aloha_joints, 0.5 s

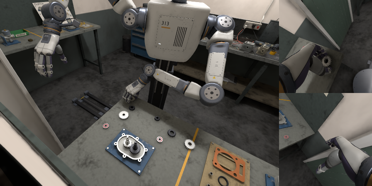R joints 10 138 -44 122 -33 11 156, 389 -489 271, 0 0 -100, 100 0 0, 96, tips 15 -12 123, 21 106 124, 4 106 125, -13 107 122, -28 104 102. L joints 52 1 -107 114 15 -73 65, 237 -176 15, 0 -1 -100, -53 85 0, 46, tips 15 -15 124, 21 -77 125, 4 -77 125, -12 -77 122, -28 -78 109. Torso joints 779. Base. Camera 843 -54 607, -74 -9 -66, -18 98 7
[0.905, 0.017, -1.873, 1.983, 0.270, -1.277, 1.127, 0.48, 0.015, -0.015, 0.124, 0.021, -0.077, 0.125, 0.004, -0.077, 0.125, -0.012, -0.077, 0.122, -0.028, -0.078, 0.109, 0.166, 2.413, -0.763, 2.135, -0.585, 0.196, 2.720, 1.00, 0.015, -0.012, 0.123, 0.021, 0.106, 0.124, 0.004, 0.106, 0.125, -0.013, 0.107, 0.122, -0.028, 0.104, 0.102, 0.779, 0.000, 0.000, 0.000]

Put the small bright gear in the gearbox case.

[0.902, 0.018, -1.872, 1.982, 0.266, -1.281, 1.132, 0.29, 0.016, -0.026, 0.123, 0.021, -0.070, 0.125, 0.004, -0.073, 0.124, -0.012, -0.070, 0.122, -0.028, -0.071, 0.109, 0.166, 2.413, -0.762, 2.134, -0.584, 0.196, 2.720, 1.00, 0.015, -0.012, 0.123, 0.021, 0.106, 0.124, 0.004, 0.106, 0.125, -0.013, 0.107, 0.122, -0.028, 0.104, 0.102, 0.779, 0.000, 0.000, 0.000]
